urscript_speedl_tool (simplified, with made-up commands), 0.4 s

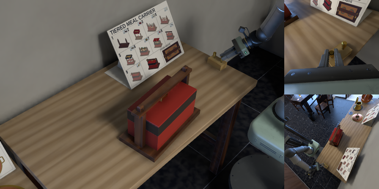R 427 1000 1399, -81 59 -6, -7 0 100, 15. Base. Camera 1849, 1 67 74, 100 -1 0

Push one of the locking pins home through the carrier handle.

speedl(in_tool([0.070, -0.008, -0.043, 0.01, 0.00, -0.07]), a=5)
rq_move(254)
set_base([0.000, 0.000, 0.000])
